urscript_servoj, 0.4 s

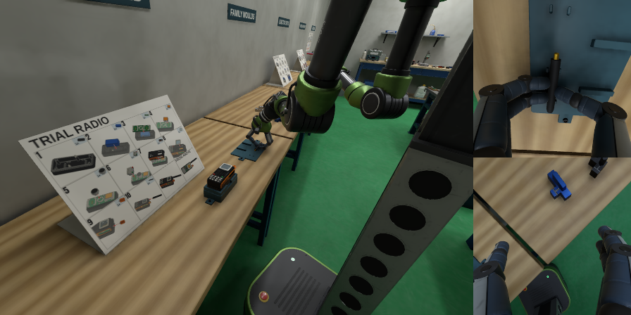R joints 36 -11 117 45 -90 73, 451 -379 153, 43 -18 -88, -39 -92 0, 126, tips 0 -75 146, 12 74 147, -12 74 147. L joints -48 11 72 -39 -69 -104, 445 -91 7, 0 0 -100, 95 30 0, 6, tips 0 12 129, 12 -11 130, -12 -11 130. Torso joints 779. Base. Camera -55 631 478, 56 -64 -52, -73 -68 6
servoj([0.6362, -0.1901, 2.0350, 0.7887, -1.5632, 1.2664]) # right
rq_move(0) # right
set_thumb([0.000, -0.075, 0.146]) # right
set_index([0.012, 0.074, 0.147]) # right
set_middle([-0.012, 0.074, 0.147]) # right
servoj([-0.8423, 0.1962, 1.2513, -0.6797, -1.2063, -1.8202]) # left
rq_move(244) # left
set_thumb([0.000, 0.012, 0.129]) # left
set_index([0.012, -0.011, 0.130]) # left
set_middle([-0.012, -0.011, 0.130]) # left
set_torso([0.779])
set_base([0.000, 0.000, 0.0000])

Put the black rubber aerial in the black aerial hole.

servoj([0.6360, -0.1909, 2.0359, 0.7886, -1.5631, 1.2665]) # right
servoj([-0.8383, 0.1339, 1.4006, -0.6852, -1.2422, -1.8549]) # left
rq_move(255) # left
set_thumb([0.000, 0.006, 0.125]) # left
set_index([0.012, -0.007, 0.129]) # left
set_middle([-0.012, -0.007, 0.128]) # left
set_base([0.000, 0.000, 0.0003])
